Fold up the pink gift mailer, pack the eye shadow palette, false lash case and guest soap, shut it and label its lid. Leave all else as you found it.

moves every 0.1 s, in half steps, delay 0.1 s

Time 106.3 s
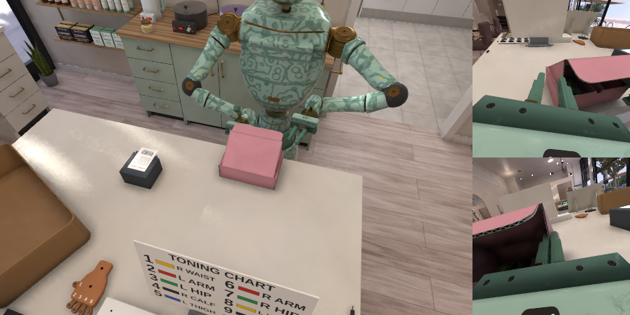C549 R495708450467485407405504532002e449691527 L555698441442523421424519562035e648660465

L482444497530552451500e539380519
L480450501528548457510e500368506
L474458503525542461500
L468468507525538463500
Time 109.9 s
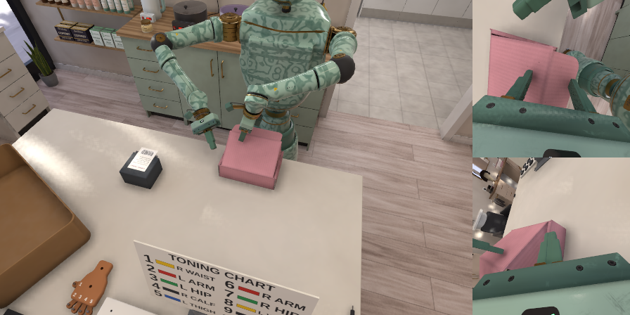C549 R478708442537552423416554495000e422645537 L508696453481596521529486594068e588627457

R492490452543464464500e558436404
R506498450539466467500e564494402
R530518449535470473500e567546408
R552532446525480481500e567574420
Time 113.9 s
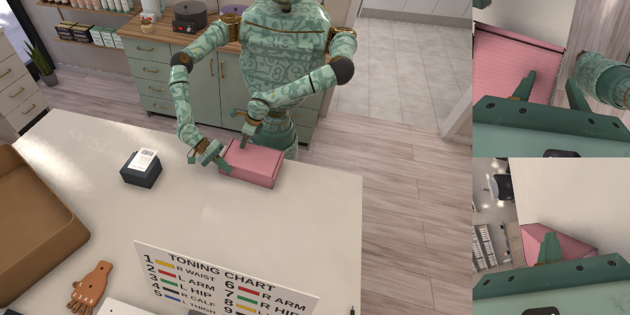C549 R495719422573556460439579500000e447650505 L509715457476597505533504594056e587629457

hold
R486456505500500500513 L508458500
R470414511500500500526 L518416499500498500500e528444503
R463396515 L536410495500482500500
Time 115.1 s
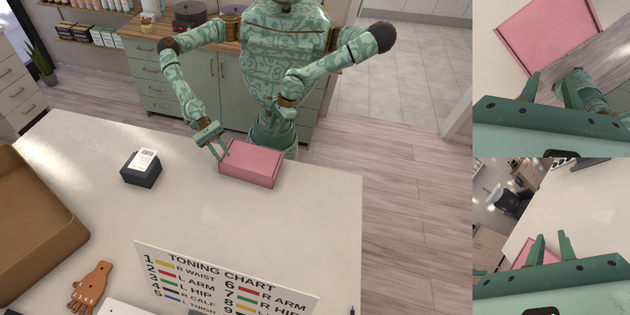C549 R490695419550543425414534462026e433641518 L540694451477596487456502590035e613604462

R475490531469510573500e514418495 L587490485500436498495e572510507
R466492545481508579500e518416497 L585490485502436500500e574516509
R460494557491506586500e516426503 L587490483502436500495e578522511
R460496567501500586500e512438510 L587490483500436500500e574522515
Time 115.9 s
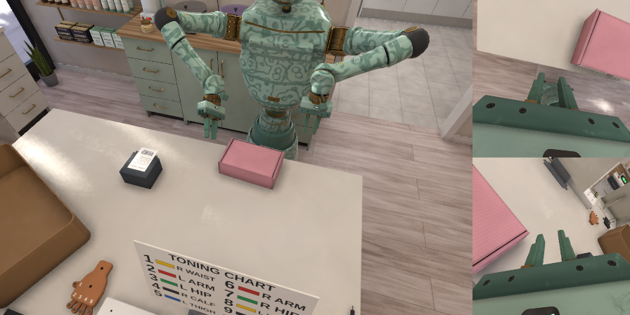C549 R475691442494554416444429458026e435615523 L572690446492597476404499530025e643610467

R457482576523484577500e479498537 L500498500
R434492554514490549500e452532566
R405502525503498518500e430566600
R388508510e436580612
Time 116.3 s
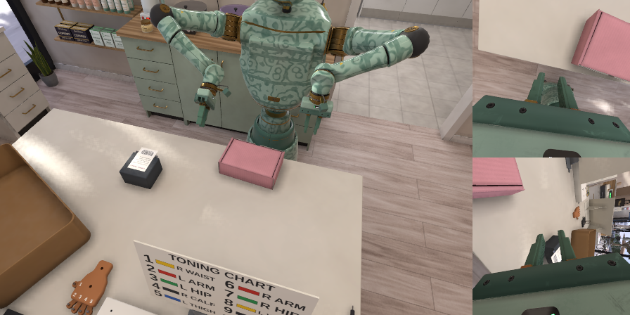C549 R463688455477557421483418446026e429616533 L572690445492597476404500529025e643610467

R382508510e450580616
R385506512496500502500e468570605
R385506512e483562593 Le500500500
R388506510496500502500e493552578
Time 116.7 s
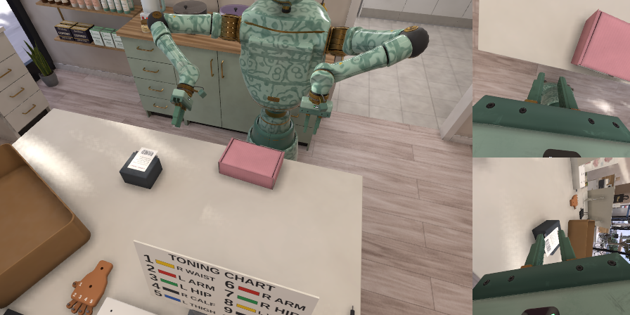C549 R438690457476555420484417447026e418632557 L572690446493597476404500529025e643610467

R392506510e500540560
R412506509
R434502508498500502500
R466500503
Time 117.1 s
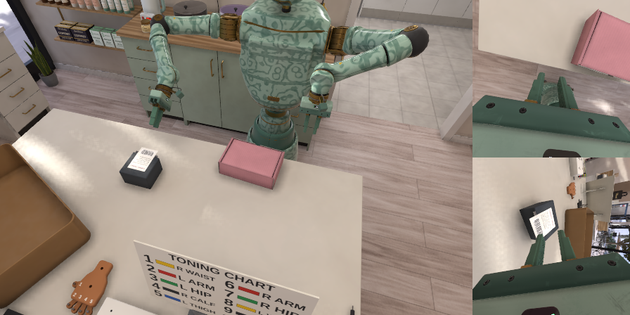C549 R417691458476554419485416449026e417640570 L572690446493597476404500529025e643610467

R490500502
hold
hold
R498528496486502503500
R496558492474502509500e501536486
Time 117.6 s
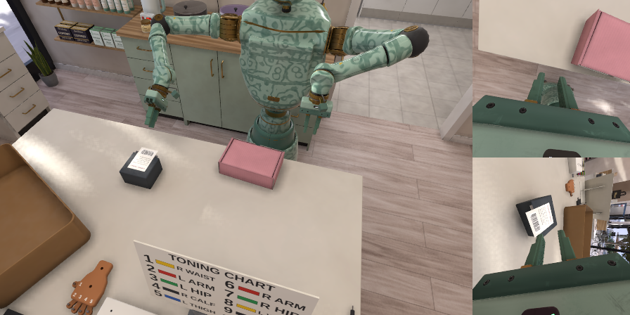C549 R414692458476553419485415449026e417641572 L572690445493597476404500529025e643610467

R498574490470502511500e501552478
R500574490468502511500
R501570482470500509500
R493556462482498503500
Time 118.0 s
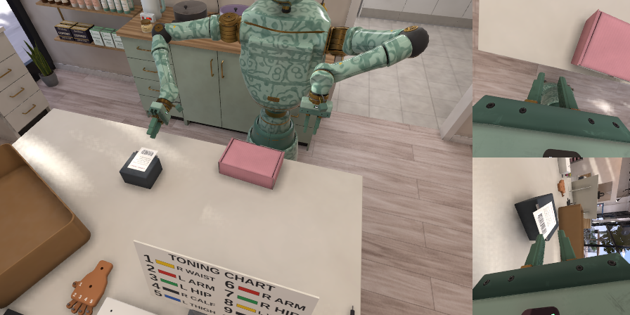C549 R413706456471534411490406468026e417650567 L572690445493597475404500529025e643610467

R488540448
R486522449
R489506464500500500474
R495498482
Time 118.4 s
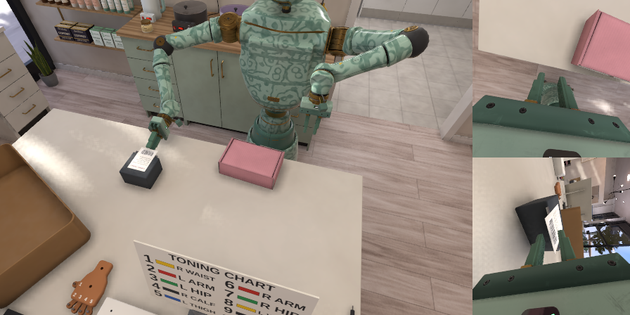C549 R411715447471526408492403475026e419658556 L572690445493597476404500529025e643610467

hold
hold
R500506500
R502498502
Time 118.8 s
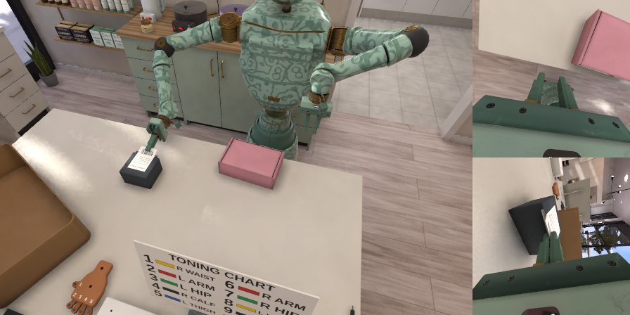C549 R410714445471525408493403477000e419658554 L572690446493597475404500529025e643610467

R504484506
R506464512
R509448522
R509440528
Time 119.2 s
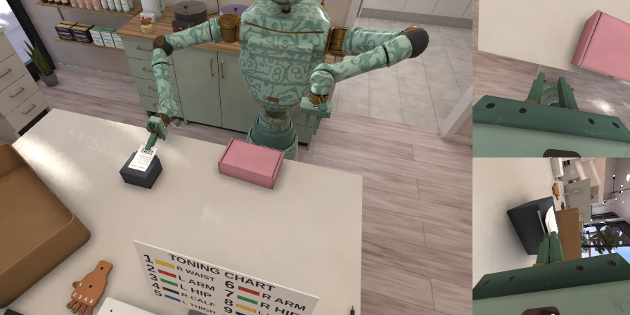C549 R411711445471526408492403475000e419656556 L572690445493597476404500529025e643610467

R525440525e493466536
R562442510
R596444495
R614450490502500500500
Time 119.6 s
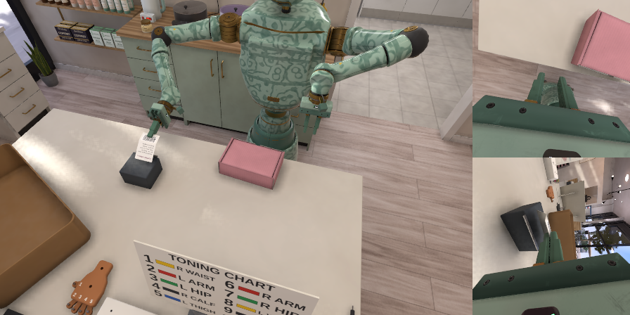C549 R417698450471526408492403475000e417650563 L572690445493597476404500529025e643610467

R620458490 L496498496500500502500
R626468491502500498500e508500436 L483496485504500506500
R628476491504500498500e513504422 L469492475508500508500
R630480489e523514407 L461488467508500512500
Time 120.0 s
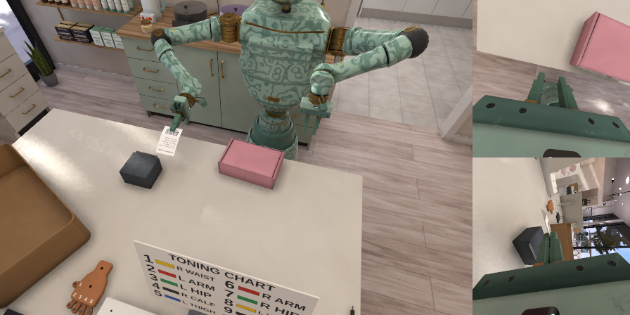C549 R443689449471528408491404473000e418649554 L570690444491597477404498529025e643610466

R630486489502498500500e534522399 L455488460509502514500
R630484489502498498500e544526396 L451486458511502514500
R628486491504500498500e558532392 L451486458511502514500
R630486491e572538391 L449484458509500514500
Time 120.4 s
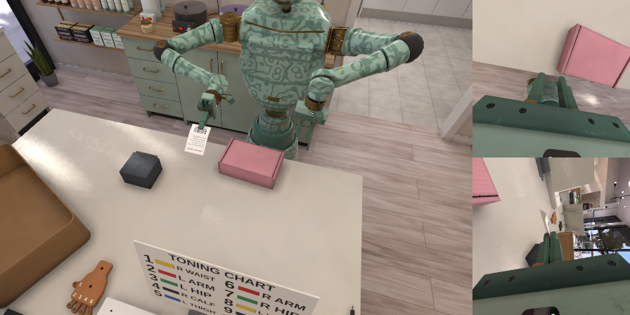C549 R471685447472530409491405471000e425653533 L561687436482597484405487529025e638613463

R630484491502500500500e586542397 L451484458509500514500
R630484491502500498500e597546405 L455486462509502514500
R622484490502500498500e603546422 L461488467508502512500
R610486492502500500500e600540438 L469490473506500510500
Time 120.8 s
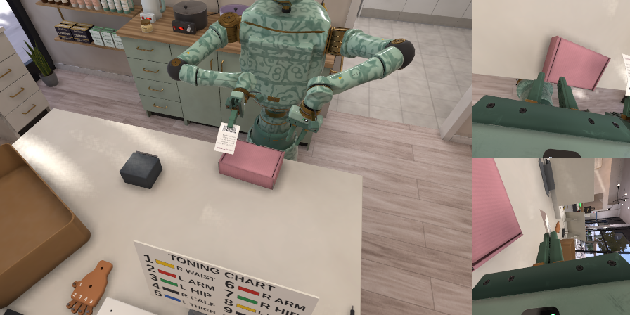C549 R499682445473533410490406469000e443662511 L551684427472596492407475528025e631617459

R588488497502500500500e586530455 L477492481504500508500
R546494500e545516480 L488494492
L496498498500500502500
R498498502
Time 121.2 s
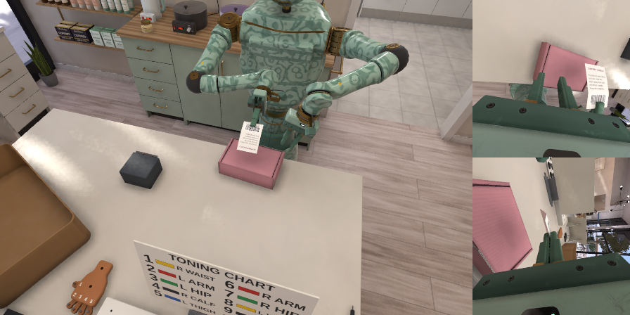C549 R517680444472535410490406467000e460669502 L546683422467594496409469528025e627619458

hold
B499502497
B498510487
B496519474
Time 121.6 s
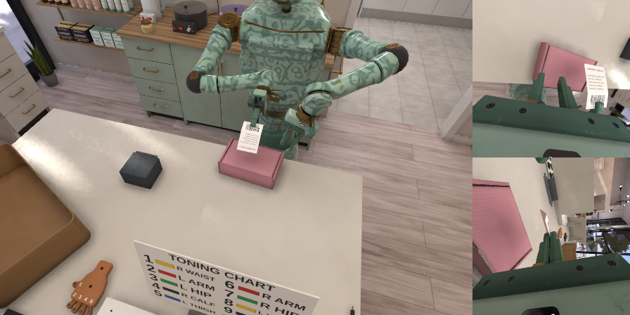C549 R517680444472534410490406467000e460669502 L545683422467594496409469528025e627620457

B495523469
B496519474
hold
hold
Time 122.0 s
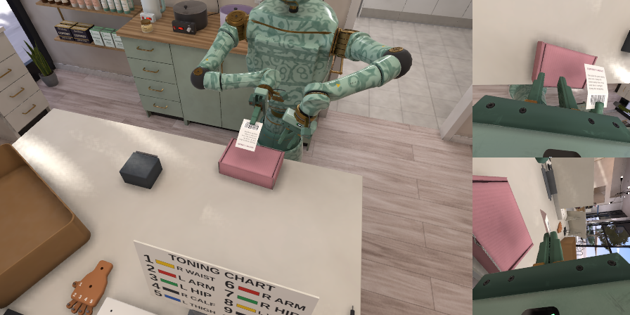C549 R517680447465534413488406468000e464669509 L543683423466594498412469535025e627619451

hold
hold
hold
hold
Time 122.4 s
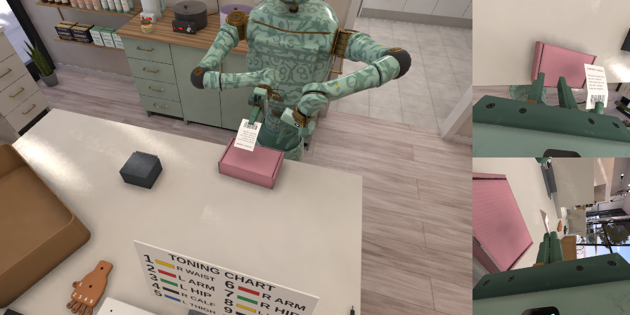C549 R516680447465534413487406468000e464669509 L542683423466594498412469536025e627619451

hold
R500528500 L478522499494500490500
R502560498 L454544498487500482500
R500582498e502518508 L436560498483498475500
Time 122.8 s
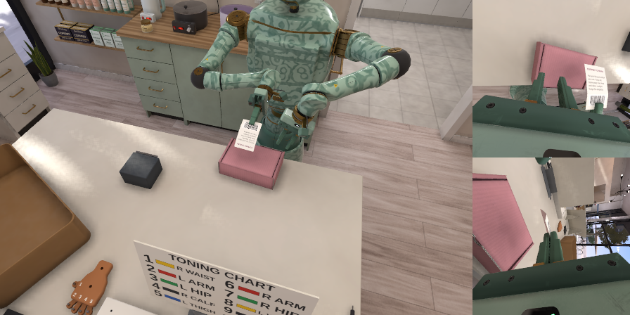C549 R516682447465534413487406468000e464669510 L541685422469595497411472536025e624619451

R500590502e504520508 L432564498481498473500
R504584506e506522508 L440558500481500475500
R504572508e508522506 L448548502485500479500
R504556508e506518506 L439544514490498488500
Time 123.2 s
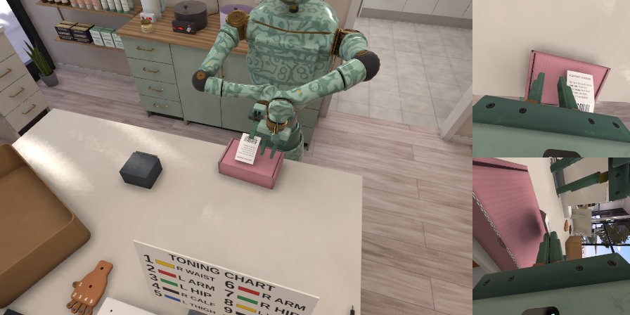C549 R516701447465534413487406468000e465674511 L527697422487598485408494538025e601622451

R504540506e506514504 L425544527
R502520504 L427542531
L439544528
L461542517
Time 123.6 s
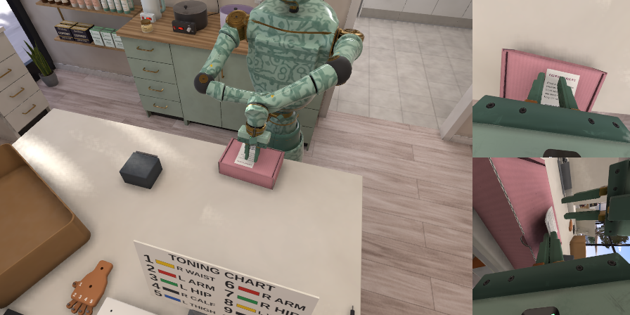C549 R517710448465534413487406468000e467677512 L513707426493598481407500537025e583629456

R500498502500500500514 L484538507
L496522502
L498506502
hold
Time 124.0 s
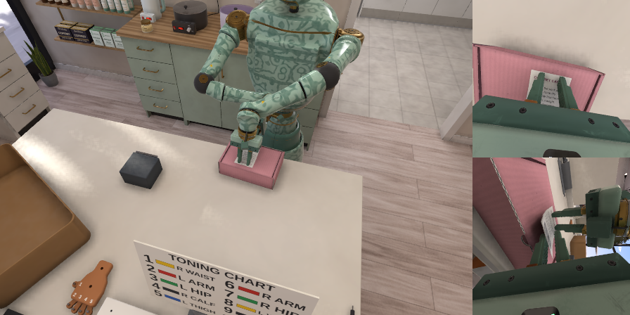C549 R517710448465534413487406468014e466677512 L508714428493598481407500537025e577635458

hold
R504498510
R509498522
R513498530
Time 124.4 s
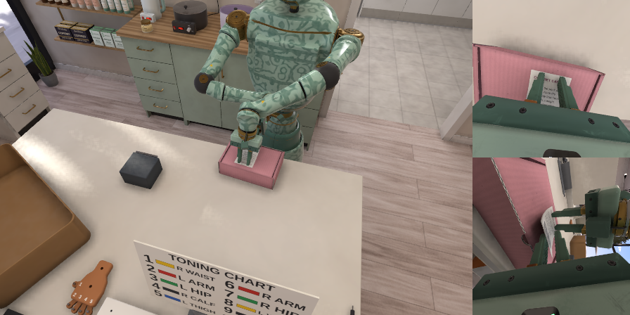C549 R517710449465534413487406468014e466678513 L508714428493598480407501537026e577635458

R513498532
R509498522
hold
hold
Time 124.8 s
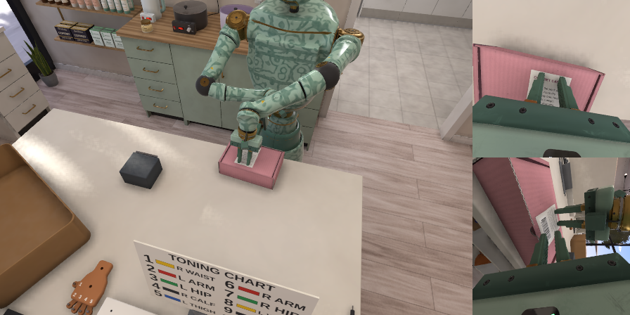C549 R519709455465534413487406468014e467683516 L508714428493598480407501537026e577635458

hold
R505502514506482498500e472464495 L498506502
R511508526512462496496 L498508500
R511526528516452497500
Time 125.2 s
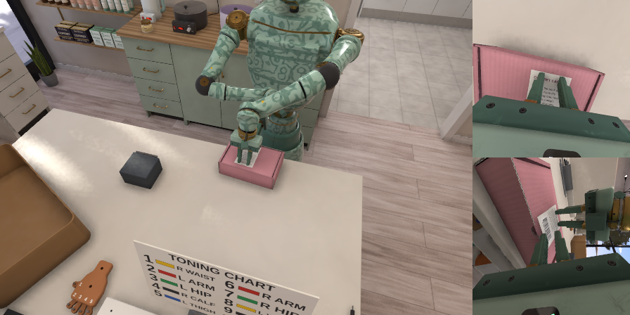C549 R520709456469536412488407466014e465680515 L508714428493598480407501537026e577635458

R509544522520452497490
R504548506518458499500
R496542494514466499500e472438499
R492528488510478500500
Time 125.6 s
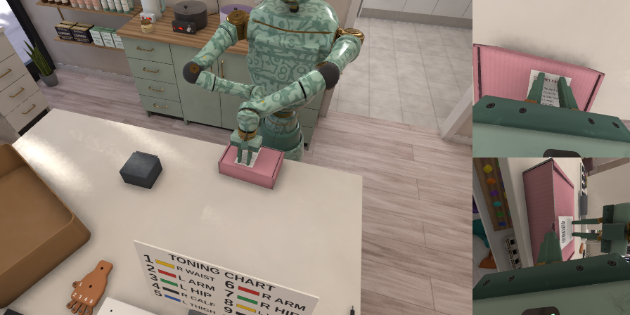C549 R522717461499546411500411454000e455665515 L508714428493598480407501537026e577635458

R493514486 L500508504
L505508518
R498502496 L515508539
L522510557
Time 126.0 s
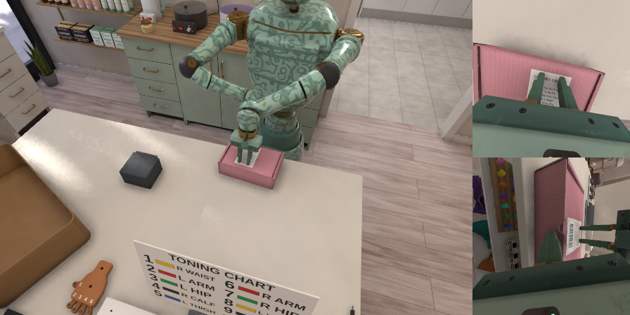C549 R521721459508550414505413450000e453659515 L508714429493598480407501537025e578634458

L528508567e514466497
L528510569
L526510563
L522508553
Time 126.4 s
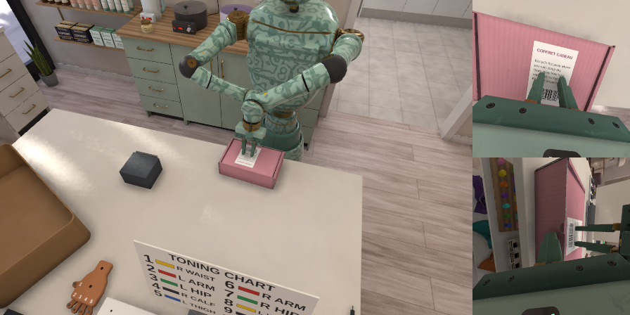C549 R521721459508550414505414450000e453659515 L513714440492597479407500537025e581627457

R492494498 L520502543
R465472517502502500500 L527464523
R435448538508506498525e442444548 L540426499502500500509
R411444535520514499500e440414554 L567424478
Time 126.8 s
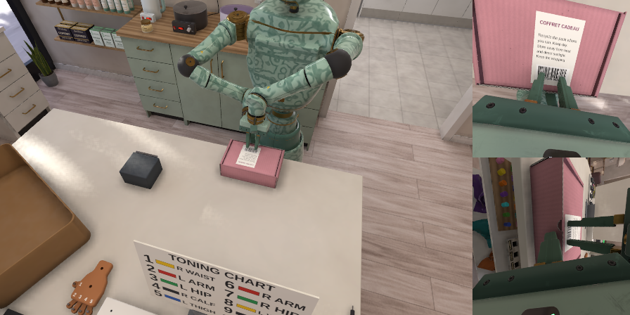C549 R518719460507551414505414449000e450657517 L518712448492598480407500537025e584621457

R395448516532522499540e448396556 L595448465500500500518
R390452502538526497531e460390559 L610466458
R388452500540526495540e470398563 L612470456500500498516
R396454502536526497500e476430559 L610470458
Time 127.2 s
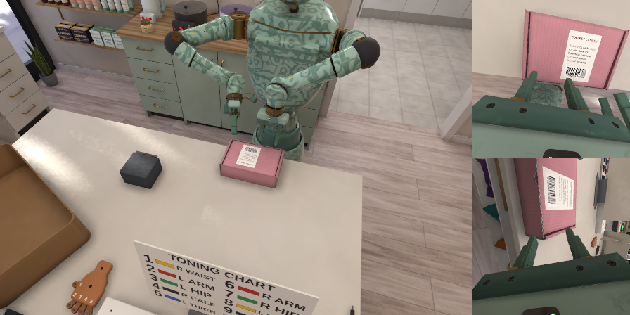C549 R496708464497567426496426433056e438637529 L536700442491598480407499537051e604611454

R410458505532522497500e484452547 L610472460500500498513e622504498
R448474502520512499500 L603474462e614512504
L589478465
R498500502502502500500 L555488480
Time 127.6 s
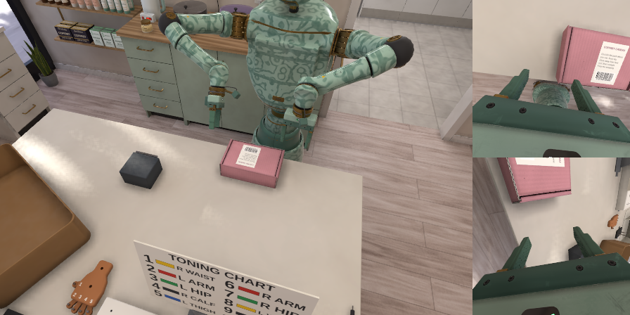C549 R478699464489581443484442420080e434625540 L558694434491598480407499538080e629611454

L518494493
hold
hold
hold
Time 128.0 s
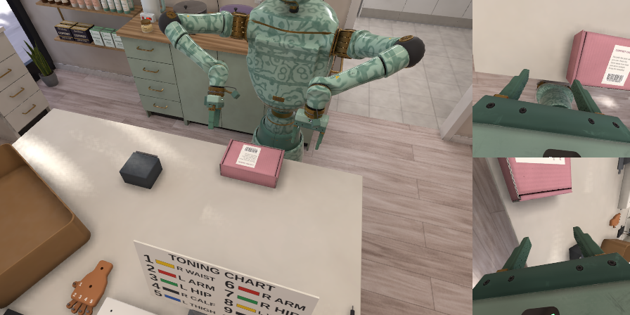C549 R478700464489582444483443420080e434625540 L565692431492598481407500538080e636612456

hold
L502498500
hold
hold
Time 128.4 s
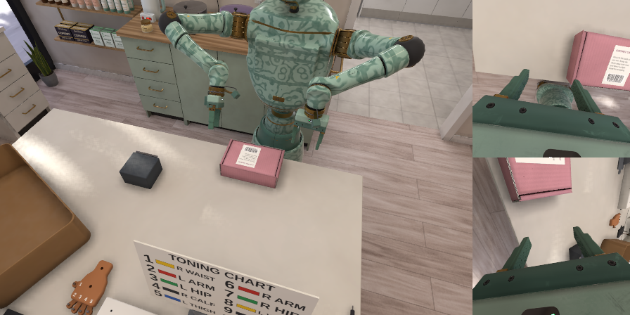C549 R478700464489582444483443420080e435625540 L565692431492598481407500537080e636612456

L502500502
hold
hold
hold
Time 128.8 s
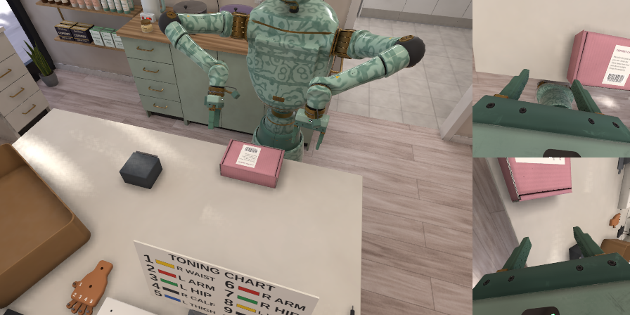C549 R478700464488582444483443420080e435625540 L566692431492598481407500537080e636612456

hold
hold
hold
hold
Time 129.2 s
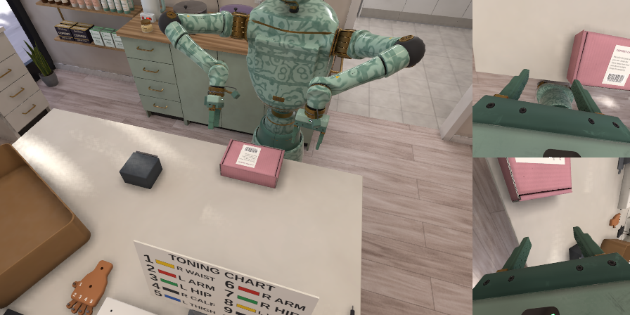C549 R478700464488582444483443420080e435625540 L566692431492598481407500537080e636612456

done
